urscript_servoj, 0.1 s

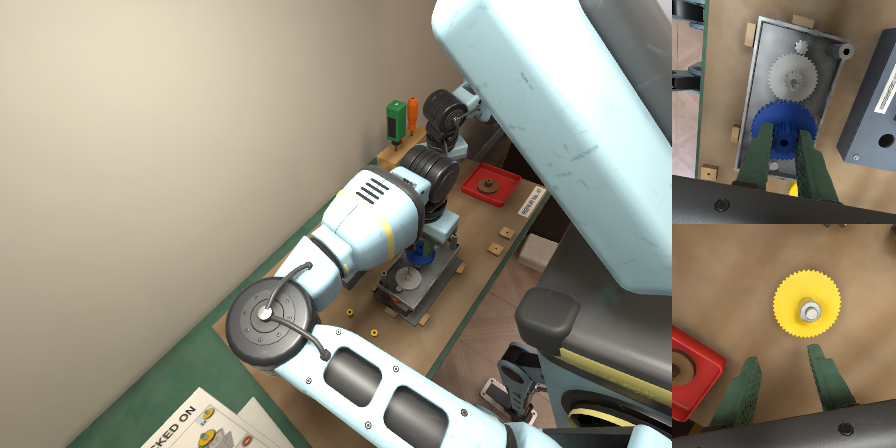R joints 116 48 -96 110 -91 85 -79, 473 -226 103, -1 0 -100, 64 77 0, 44. L joints 120 16 -90 113 95 -89 7, 379 4 159, 1 0 -100, 100 -1 1, 21. Torso joints 425. Base. Camera 210 320 706, 51 -37 -78, -74 -65 -17
servoj([2.0162, 0.8453, -1.6696, 1.9169, -1.5854, 1.4861, -1.3721]) # right
rq_move(154) # right
servoj([2.0926, 0.2715, -1.5722, 1.9652, 1.6550, -1.5602, 0.1167]) # left
rq_move(206) # left
set_torso([0.425])
set_base([0.000, 0.000, 0.0000])

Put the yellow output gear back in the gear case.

servoj([2.0876, 0.2711, -1.5767, 1.9623, 1.6483, -1.5575, 0.1143]) # left
rq_move(255) # left
set_base([0.000, 0.000, -0.0001])
